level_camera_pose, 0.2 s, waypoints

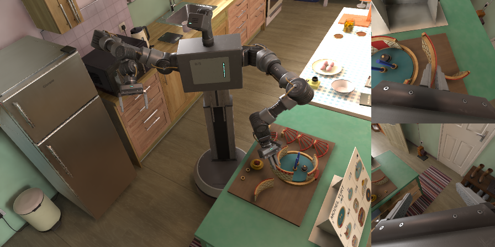R -400 901 1057, 7 64 -77, -94 -21 -27, 110. L 279 1257 878, 28 80 -53, -88 -1 -47, 10. Base. Camera 1437, -11 70 71, 99 15 0
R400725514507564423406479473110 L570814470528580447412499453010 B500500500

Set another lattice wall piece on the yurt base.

L576819468536580452420499440000
